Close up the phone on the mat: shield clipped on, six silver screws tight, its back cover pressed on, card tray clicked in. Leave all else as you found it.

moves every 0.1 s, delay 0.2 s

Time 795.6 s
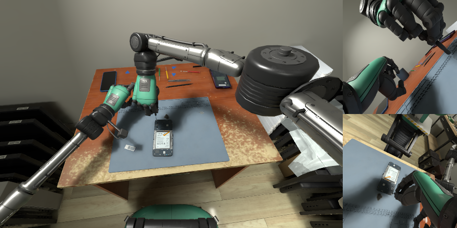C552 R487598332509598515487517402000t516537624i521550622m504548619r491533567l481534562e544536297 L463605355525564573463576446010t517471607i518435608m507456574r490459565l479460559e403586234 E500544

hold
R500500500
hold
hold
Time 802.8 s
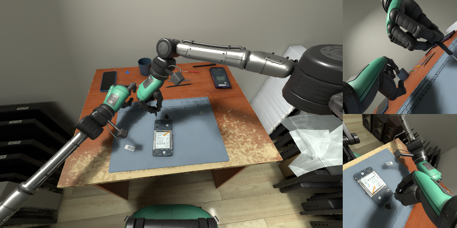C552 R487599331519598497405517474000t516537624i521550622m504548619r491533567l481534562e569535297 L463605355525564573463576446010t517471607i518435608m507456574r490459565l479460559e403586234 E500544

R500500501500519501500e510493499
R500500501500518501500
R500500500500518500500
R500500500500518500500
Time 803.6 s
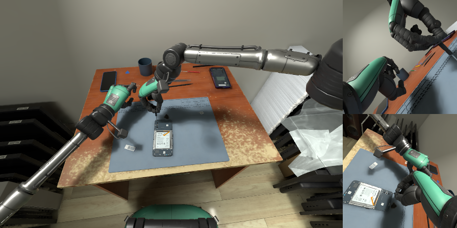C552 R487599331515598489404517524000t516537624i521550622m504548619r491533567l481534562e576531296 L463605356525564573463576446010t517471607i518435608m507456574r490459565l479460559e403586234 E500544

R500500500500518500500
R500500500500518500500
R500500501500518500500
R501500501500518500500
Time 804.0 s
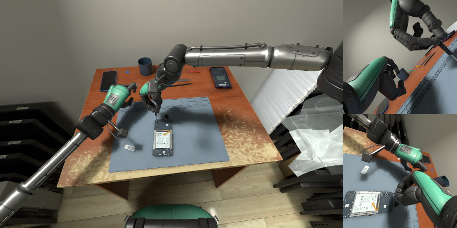C552 R486599331511598485414517548000t516537624i521550622m504548619r491533567l481534562e577526296 L463605355525564573463576446010t517471607i518435608m507456574r490459565l479460559e403586234 E500544

R500500500500519500500
R500500500500519500500e497491500
R500500500500518499500
R500500501500518499500
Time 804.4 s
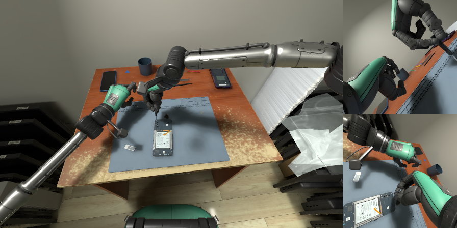C553 R486599332506598483431517571000t516537624i521550622m504548619r491533567l481534562e577524295 L463604355525564573463576446010t517471607i518435608m507456574r490459565l479460559e403585234 E500544

R500501500500516500500
R501500500500512500500
R501499500500507500500
R500499500
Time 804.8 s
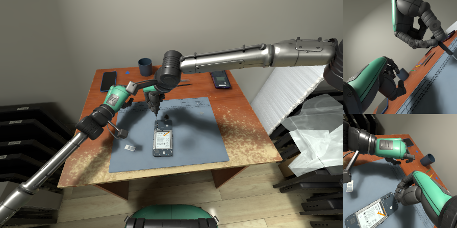C552 R486600332503598482448517584000t516537624i521550622m504548619r491533567l481534562e576523296 L463605356525564573463576446010t517471607i518435608m507456574r490459565l479460559e403586234 E500544

hold
hold
hold
hold
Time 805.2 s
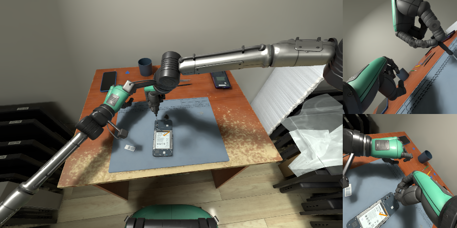C552 R486600332503598482450517585000t516537624i521550622m504548619r491533567l481534562e575523296 L463605356525564573463576446010t517471607i518435608m507456574r490459565l479460559e403586234 E500544

hold
hold
hold
hold
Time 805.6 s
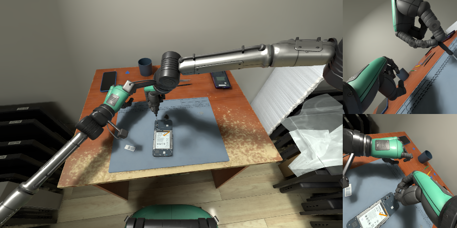C552 R486600332503598482450517585000t516537624i521550622m504548619r491533567l481534562e575523296 L463605356525564573463576446010t517471607i518435608m507456574r490459565l479460559e403586234 E500544

hold
hold
hold
hold
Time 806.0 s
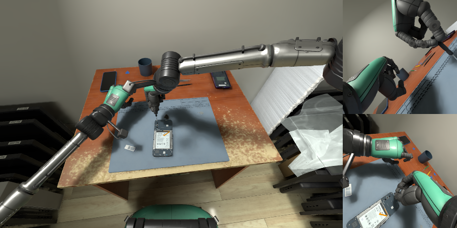C552 R486600332503598482450517585000t516537624i521550622m504548619r491533567l481534562e576523296 L463605356525564573463576446010t517471607i518435608m507456574r490459565l479460559e403586234 E500544

hold
hold
hold
hold
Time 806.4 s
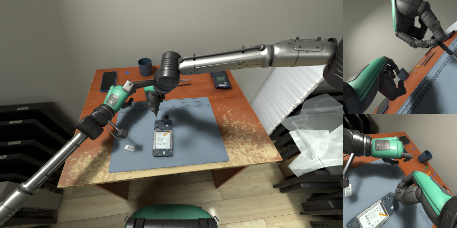C552 R486600332503598482450517585000t516537624i521550622m504548619r491533567l481534562e576523296 L463605356525564573463576446010t517471607i518435608m507456574r490459565l479460559e403586234 E500544

hold
R500499500499501500500
R500497500
R499497500499498500500
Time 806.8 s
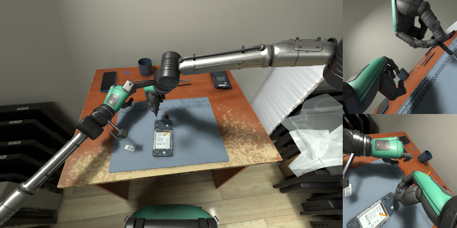C552 R486600332503598482450517585000t516537624i521550622m504548619r491533567l481534562e575523296 L463605356525564573463576446010t517471607i518435608m507456574r490459565l479460559e403586234 E500544

R499497500500492500500
R500499500500481500500
R500499499500471500500
R500499499500461500500
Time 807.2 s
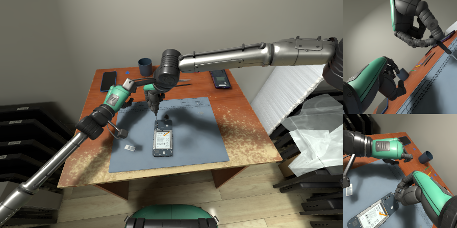C552 R486599332504598481445518581000t516537624i521550622m504548619r491533567l481534562e576523296 L463605356525564573463576446010t517471607i518435608m507456574r490459565l479460559e403586234 E500544

R499499498500453500500e498514501
R499500498500448500500
R499500498500446500500
R500500498500445500500
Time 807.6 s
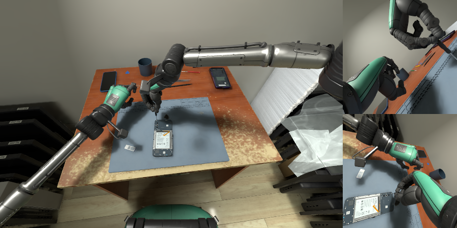C552 R486598332514598486410519539000t516537624i521550622m504548619r491533567l481534562e575529296 L463605356525564573463576446010t517471607i518435608m507456574r490459565l479460559e403586234 E500544

R501500498500444501500e469514505
R501500498500443501500
R501500498500442500500
R501500498500442500500e456502501
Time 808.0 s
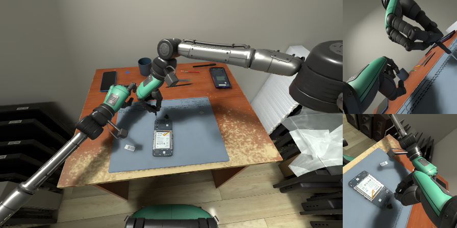C552 R487598331520598499408518466000t516537624i521550622m504548619r491533567l481534562e564535298 L463605355525564573463576446010t517471607i518435608m507456574r490459565l479460559e403586234 E500544

R502500499501443500500
R502500499501450500500
R502500500501458500500
R501500500500474499500
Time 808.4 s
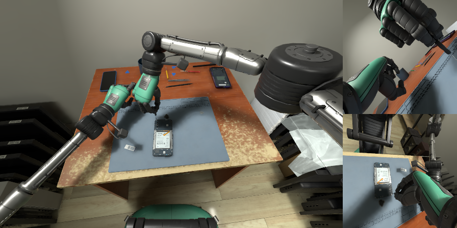C552 R487598332514598513459518411000t516537624i521550622m504548619r491533567l481534562e549536297 L463605355525564573463576446010t517471607i518435608m507456574r490459565l479460559e403586234 E500544

R500500500500491499500
R500501500501503499500
R500501501501507500500e504497501
R500501500500505500500
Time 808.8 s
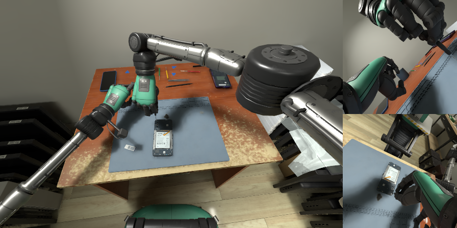C552 R487598332510598516486518403000t516537624i521550622m504548619r491533567l481534562e544536297 L463605355525564573463576446010t517471607i518435608m507456574r490459565l479460559e403586234 E500544

hold
R500500499500501500500
hold
hold
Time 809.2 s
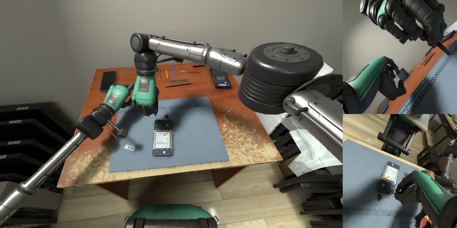C552 R487599332511598516481518403000t516537624i521550622m504548619r491533567l481534562e545535297 L463605355525564573463576446010t517471607i518435608m507456574r490459565l479460559e403586234 E500544

R500500500500502500500
R501500500500503500500
R501500500500503500500
hold
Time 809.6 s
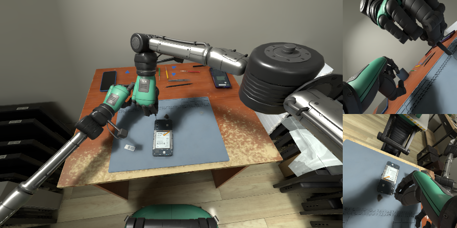C552 R487599332512598516479518404000t516537624i521550622m504548619r491533567l481534562e545535297 L463605355525564573463576446010t517471607i518435608m507456574r490459565l479460559e403586234 E500544

hold
R500499500500502500500
R500499500500503500500
R500500500500503500500
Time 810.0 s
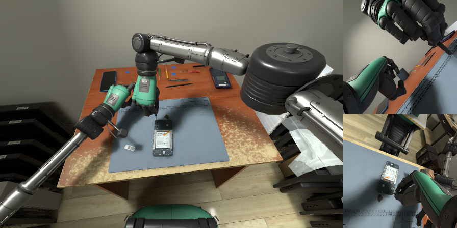C552 R487599332512598516477518404000t516537624i521550622m504548619r491533567l481534562e546535297 L463605355525564573463576446010t517471607i518435608m507456574r490459565l479460559e403586234 E500544

R500500500
hold
hold
hold
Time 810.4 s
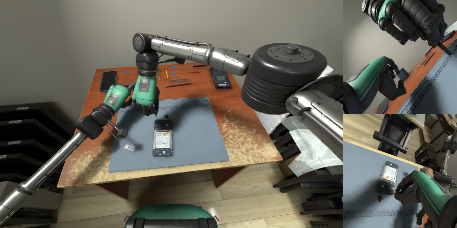C552 R487599332513598515474518405000t516537624i521550622m504548619r491533567l481534562e546535297 L463605355525564573463576446010t517471607i518435608m507456574r490459565l479460559e403586234 E500544

R500500500
hold
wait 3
R500499499
R500499500500501500500
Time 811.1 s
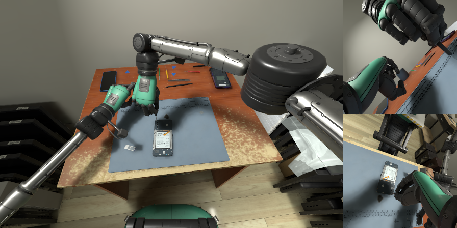C552 R487599332513598515474518405000t516537624i521550622m504548619r491533567l481534562e546535297 L463605355525564573463576446010t517471607i518435608m507456574r490459565l479460559e403586234 E500544

R500499500500502500500
R500499500500502500500
R500500499500502500500
hold
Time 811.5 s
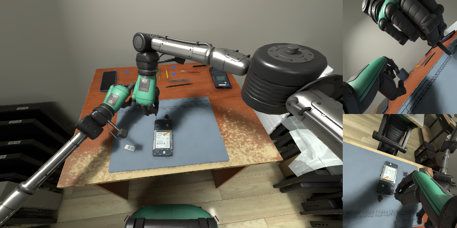C552 R487599332513598515472518406000t516537624i521550622m504548619r491533567l481534562e547535297 L463605355525564573463576446010t517471607i518435608m507456574r490459565l479460559e403586234 E500544

hold
hold
R500499500500502500500
R500499500500504500500
hold
